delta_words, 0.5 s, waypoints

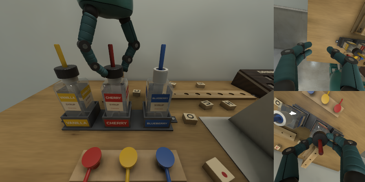R -51 53 201, -3 100 -1, -84 -3 -54, 34, tips 0 -25 145, 12 25 146, -12 25 146. L -368 -42 249, 0 100 0, 100 0 8, 40, tips 0 29 145, 12 -28 147, -12 -28 146. Base. Head 0 30. Camera 216, 0 50 87, 100 0 0

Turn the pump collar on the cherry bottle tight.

R left 1 near 1 cw 55 close 15t500515495i500487497m500490497 L up 1 tipnear 1 open 1t500500500i500500500m500499500 B500500500 E499500
